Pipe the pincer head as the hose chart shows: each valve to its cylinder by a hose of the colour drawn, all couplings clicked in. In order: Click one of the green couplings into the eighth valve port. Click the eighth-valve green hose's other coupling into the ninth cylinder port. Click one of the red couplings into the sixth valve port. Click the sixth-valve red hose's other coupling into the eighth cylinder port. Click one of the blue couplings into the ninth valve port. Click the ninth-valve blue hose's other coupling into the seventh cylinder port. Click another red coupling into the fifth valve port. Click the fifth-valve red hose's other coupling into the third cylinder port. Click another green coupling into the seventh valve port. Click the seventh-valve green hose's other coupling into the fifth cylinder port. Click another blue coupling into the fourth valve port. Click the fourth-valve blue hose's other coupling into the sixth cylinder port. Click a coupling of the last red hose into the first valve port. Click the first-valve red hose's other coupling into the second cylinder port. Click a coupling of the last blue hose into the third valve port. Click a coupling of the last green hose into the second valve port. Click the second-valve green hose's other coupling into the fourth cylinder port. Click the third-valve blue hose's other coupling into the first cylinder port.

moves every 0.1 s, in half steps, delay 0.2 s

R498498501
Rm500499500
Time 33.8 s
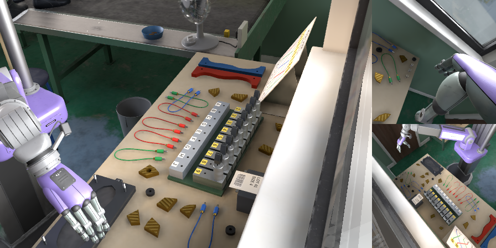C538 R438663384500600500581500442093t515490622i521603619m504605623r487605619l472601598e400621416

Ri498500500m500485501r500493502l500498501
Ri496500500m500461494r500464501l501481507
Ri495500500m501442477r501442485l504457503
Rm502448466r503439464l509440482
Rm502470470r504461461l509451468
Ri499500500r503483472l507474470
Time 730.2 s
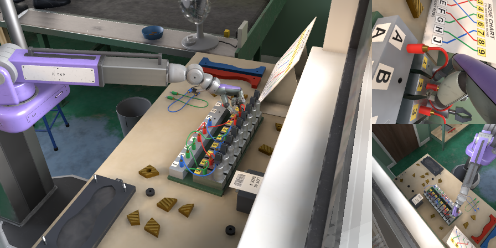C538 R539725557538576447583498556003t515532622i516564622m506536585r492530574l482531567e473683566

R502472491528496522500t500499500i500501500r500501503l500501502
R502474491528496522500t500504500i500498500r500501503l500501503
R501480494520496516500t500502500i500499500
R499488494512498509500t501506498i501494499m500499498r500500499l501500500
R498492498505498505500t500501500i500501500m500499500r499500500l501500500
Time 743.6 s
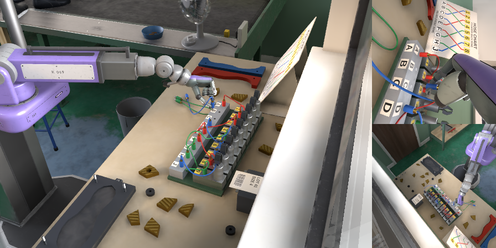C538 R513717557545572446578498562000t516536622i516560622m507532570r492529564l483531557e446678564

hold
Rm500500502l501500503
R496498499
hold
R496502499502498500500
R493506497505498497500
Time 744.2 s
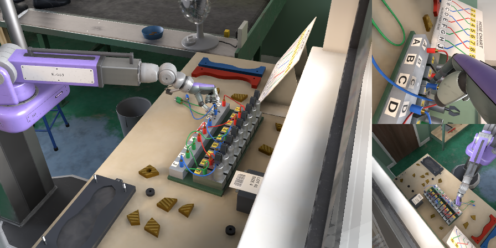C538 R515721556545571446578498562000t515536622i516561622m507532573r492529565l483531558e447681563

R493508497507500496500
R496506499
R500504498
R500504498
R498504498
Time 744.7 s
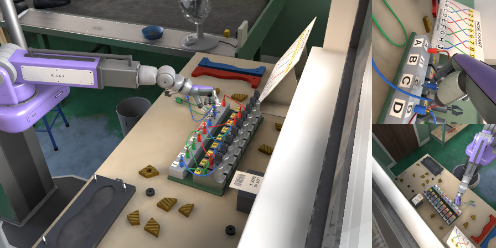C538 R514723555546572449578495563000t515536622i516561622m507532573r492529565l483531558e446683562

R498502500
hold
hold
hold
R500500498
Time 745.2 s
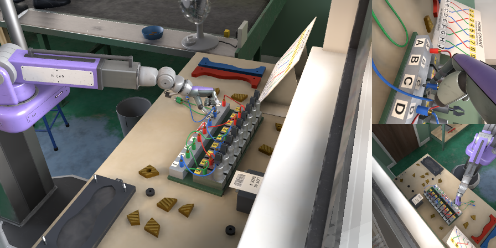C538 R514724555546572449578495563000t515536622i516561622m507532573r492529565l483531558e446684562

R499502496
R499502496
R500502498i501491498r500500499
R500504498t502510496i502489497m500500499r500500498l501500500
Rt502512496i502487497m500500498
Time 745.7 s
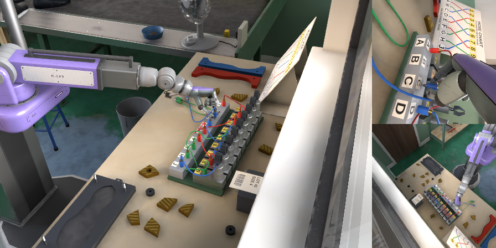C538 R514724555547572449578495563000t514537622i516561622m507532573r492529565l483531558e446684562

Rt502513495i502486496l501500499
Rt503515495i503484496m500500498
Rt503516494i503483495
hold
hold
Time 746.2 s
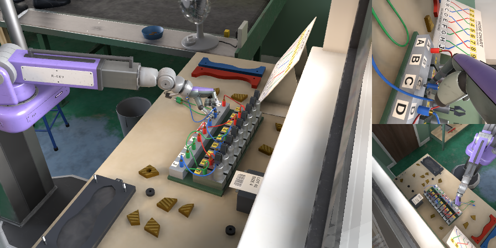C538 R514724555547572449578495563000t514537622i517560622m507532570r492529564l483530557e446684562

R497504497t503519492i502482494
hold
R500506498i503481494
R500506498
R499508496
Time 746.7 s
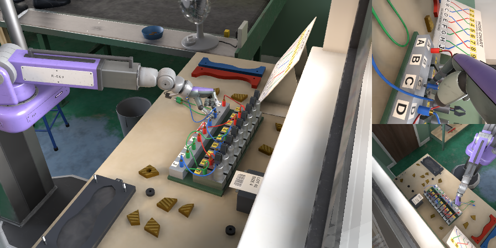C538 R514725555547572449578494563000t514537622i516560622m507532570r492529564l483530557e446684562

R499508496
R499508496
hold
hold
hold
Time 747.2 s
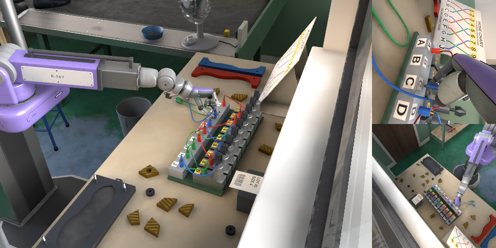C538 R514725555547572449578494563000t513537622i516559622m507532570r492529564l483530557e446685562

hold
R498508498
hold
hold
R499506496
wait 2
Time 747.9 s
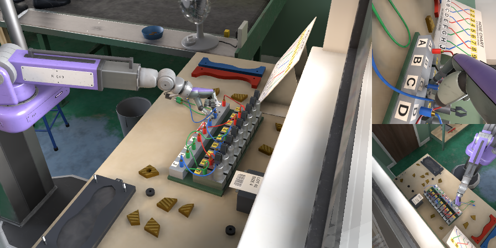C538 R514726556547572449578494563000t513537622i516559622m507532570r492529564l483530557e446685562

R498502498
R496500499l500501500
Rt504513495i502487496m500500504r499500502l500500502
R498498498502500502500t502503498i500498499m500502509r499501507l500500505
R499496496505498505500t502495500i499505501m500502513r500500509l500501509
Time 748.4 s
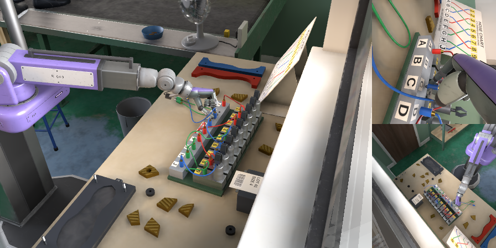C538 R514726556547572449578494563000t513537622i516559622m507532570r492529564l483531557e446685562

R501492496508498508500t502494500i499505501m499502511r500502510l500501507
R502484491514496517500t501494501i499505501m499503508
R502476491520494524500i500502500r499502505l500501506
R504472489523492528500t500499500
R502474491520492524500t500504500i500499500
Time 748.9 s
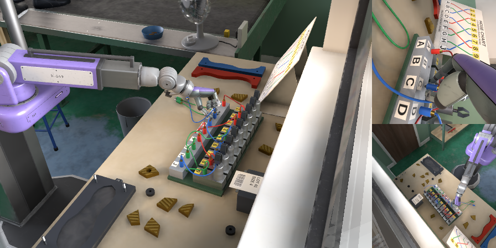C538 R514724555541579455577497564005t515531622i515565623m506535585r492531576l482531566e450679558

R502480491517494519500
R501486496511496512500r500500499
Ri501497500
Rt500503499i500498500
Rt500509497i501492499m500499498r500499497l500500499
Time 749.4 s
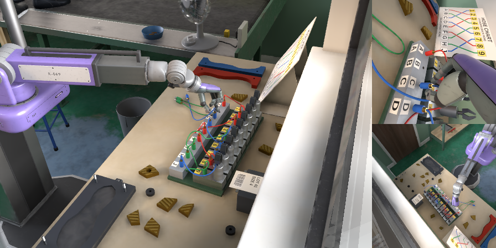C538 R515720554529590469574500568002t515534622i515564623m506537586r491532579l482532570e457672551

Rt500501500i500498500m500500501r500500499l500500501
Rt500502500i501496499m500500501
Ri501496499m500500501
Rt501508497i502489497m500499497r500499497l501500498
Rt501515494i502483495m500498496r500499496l502499496
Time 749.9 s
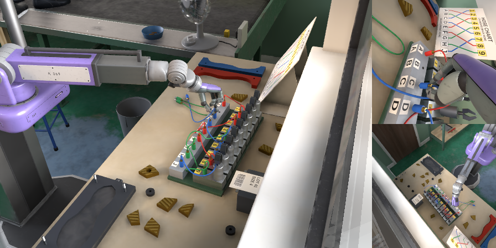C538 R515720554529591469574500568000t515537622i516559622m506536587r491532578l482532570e457672551

Rt502515493i503483494m500498496
Rt502516493i503483494m501498496r500499496l502499496
Rt502517493i503482494m501498496r500499496l501499496
Rm501499496r500499496l501499496
Rt501518493m500499496r500499496l501500496
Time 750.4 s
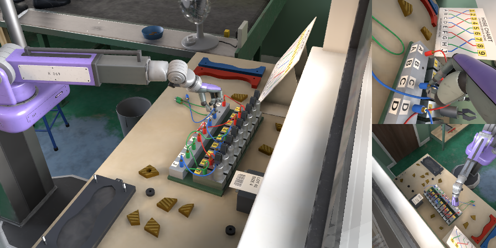C538 R515720554529591469574500568000t516539621i517556621m506534582r491530574l483531565e457672551

Rm500499496r500499496
Ri503483493m500499496r500499496l501500498
Rt502519492m500499496r500499496l500500498
R498500498i503482493m500499496r500499496
R500502500m500499496r500500496l500501499
R500508502
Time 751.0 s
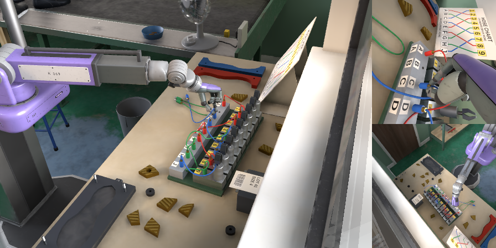C538 R515720554529591469574500568000t516539622i518556621m507532575r492528568l483530558e457672551

R500512500m500500497r500500497l500501499
R497516497
R497520495m500501498r500500497
R499522494
R499524494
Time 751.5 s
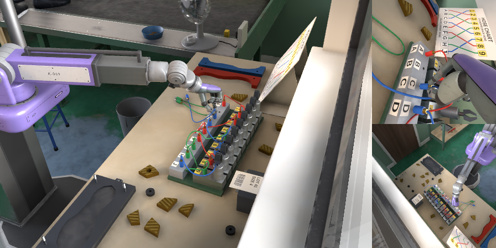C538 R515721555529590469574499568000t513539621i520555621m507532570r492528565l483531556e457673551

R499524494
R498522492
hold
R500522492
hold
